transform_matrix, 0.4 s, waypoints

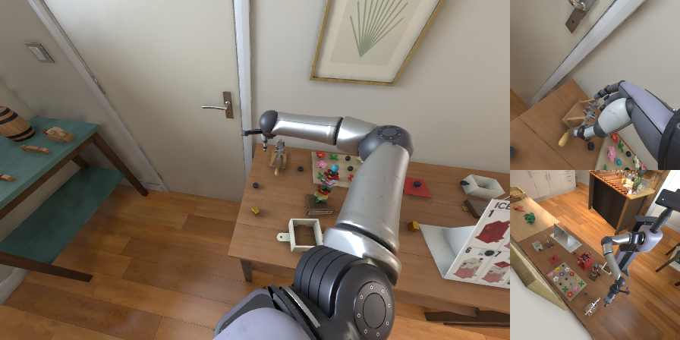R 545 -402 201, 4 -2 -100, 75 -66 5, 43, tips 13 1 105, 13 77 105, 5 37 63, -8 34 56. Base. Head -35 50. Camera 114 -47 686, 53 -37 -77, -57 -82 0
matrix: 0.663 0.747 0.042 0.545 0.749 -0.663 -0.024 -0.402 0.010 0.047 -0.999 0.201; gripper: 0.043; thumb: 0.013 0.001 0.105; index: 0.013 0.077 0.105; middle: 0.005 0.037 0.063; ring: -0.008 0.034 0.056
base: 0.000 0.000 0.000
head: -0.610 0.871

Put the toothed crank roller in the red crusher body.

matrix: 0.589 0.806 0.051 0.564 0.808 -0.588 -0.030 -0.521 0.006 0.059 -0.998 0.146; thumb: 0.013 0.001 0.104; middle: 0.005 0.037 0.062; ring: -0.008 0.034 0.055
